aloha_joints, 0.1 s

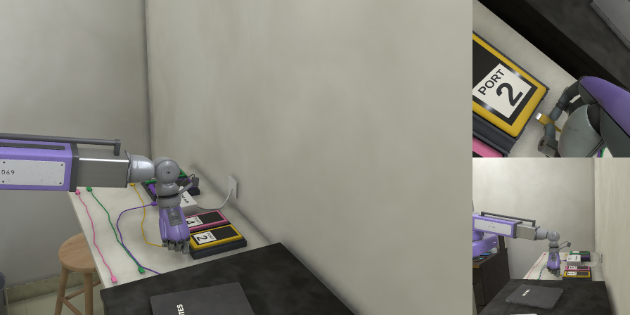R joints 5 80 102 -15 -77 89, 643 -82 22, 4 37 -93, -1 -93 -37, 0, tips 18 37 105, 20 56 102, 7 32 70, -8 28 65, -17 31 57. Torso joints 704. Base. Camera 263 -1152 781, 42 82 -39, 89 -45 3
[0.094, 1.390, 0.102, -0.268, -1.341, 1.561, 0.00, 0.018, 0.037, 0.105, 0.020, 0.056, 0.102, 0.007, 0.032, 0.070, -0.008, 0.028, 0.065, -0.017, 0.031, 0.057, 0.704, 0.000, 0.000, 0.000]

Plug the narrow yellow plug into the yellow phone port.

[0.106, 1.394, 0.106, -0.229, -1.357, 1.559, 0.00, 0.019, 0.046, 0.098, 0.021, 0.050, 0.099, 0.007, 0.032, 0.070, -0.009, 0.029, 0.063, -0.016, 0.031, 0.058, 0.704, 0.000, 0.000, 0.000]
